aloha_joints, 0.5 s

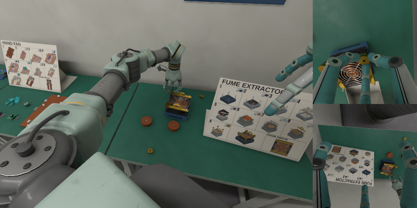R joints 117 20 -85 92 -109 128 121, 448 -56 433, 0 0 -100, 0 100 0, 142, tips 0 -82 147, 71 41 147, -71 41 147. L joints 80 33 -86 45 -125 99 15, 639 365 105, 0 -1 -100, 83 56 0, 19, tips 0 16 146, 14 -11 146, -17 -7 146. Torso joints 389. Base. Head 38 46. Camera 91 51 645, 54 43 -72, 62 -79 0
[1.399, 0.584, -1.500, 0.791, -2.183, 1.734, 0.264, 0.13, 0.000, 0.016, 0.146, 0.014, -0.011, 0.146, -0.017, -0.007, 0.146, 2.047, 0.346, -1.482, 1.610, -1.907, 2.240, 2.109, 1.00, 0.000, -0.082, 0.147, 0.071, 0.041, 0.147, -0.071, 0.041, 0.147, 0.389, 0.000, 0.000, 0.000, 0.663, 0.804]

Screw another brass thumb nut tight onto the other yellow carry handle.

[1.447, 0.572, -1.645, 0.778, -2.047, 1.671, -1.034, 0.03, -0.001, 0.009, 0.143, 0.007, -0.005, 0.142, -0.001, -0.006, 0.140, 2.047, 0.345, -1.482, 1.610, -1.907, 2.240, 2.109, 1.00, 0.000, -0.082, 0.147, 0.071, 0.041, 0.147, -0.071, 0.041, 0.147, 0.389, 0.000, 0.000, 0.000, 0.663, 0.804]
